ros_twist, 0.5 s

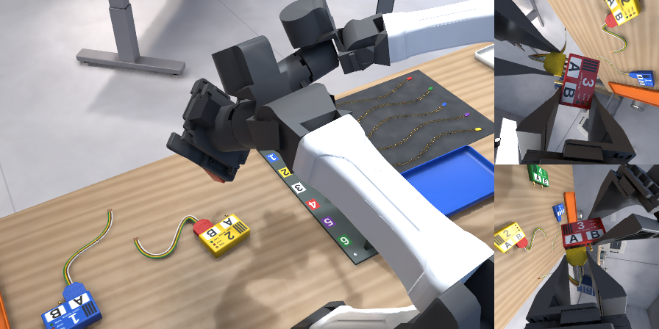R 360 227 229, 20 91 -36, -6 38 92, 34. L 341 290 246, 80 13 -58, -44 79 -43, 50. Camera -134 586 757, 57 -43 -70, -61 -79 -1

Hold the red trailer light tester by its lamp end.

right_twist: {linear: {x: 0.005, y: 0.002, z: 0.005}, angular: {x: 0.01, y: -0.03, z: -0.01}}
right_gripper: {position: 0.024}
left_twist: {linear: {x: 0.005, y: 0.002, z: 0.005}, angular: {x: -0.01, y: -0.02, z: -0.01}}
left_gripper: {position: 0.040}
